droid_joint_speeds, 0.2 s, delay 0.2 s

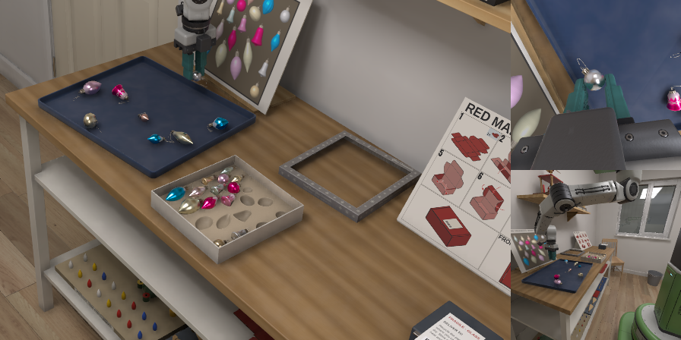R joints -48 79 118 72 -87 -60 66, 838 94 91, 1 0 -100, -100 5 -1, 26. Torso joints 549. Base. Camera -292 -1285 1087, 57 57 -59, 75 -66 9

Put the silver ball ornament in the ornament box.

[0.36, -0.03, -0.03, 0.37, 0.28, -0.07, -1.36, 0.74, 0.000, 0.000, 0.000, 0.00]
